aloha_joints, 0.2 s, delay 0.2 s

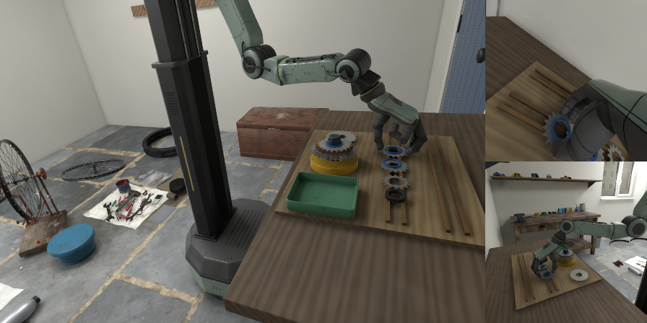R joints 25 20 77 13 -63 -21, 677 -207 889, 0 1 -100, 99 -10 0, 53, tips 20 20 149, 31 91 150, 8 92 150, -14 52 68. Torso joints 766. Base. Camera 598 -1046 1298, -38 79 -48, 92 37 -12
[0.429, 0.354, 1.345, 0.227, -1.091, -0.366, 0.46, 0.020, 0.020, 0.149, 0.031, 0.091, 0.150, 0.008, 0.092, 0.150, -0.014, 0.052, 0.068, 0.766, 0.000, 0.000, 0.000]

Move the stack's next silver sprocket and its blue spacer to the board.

[0.428, 0.353, 1.345, 0.226, -1.091, -0.366, 0.53, 0.020, 0.013, 0.149, 0.031, 0.100, 0.150, 0.008, 0.100, 0.150, -0.014, 0.049, 0.076, 0.766, 0.000, 0.000, 0.000]
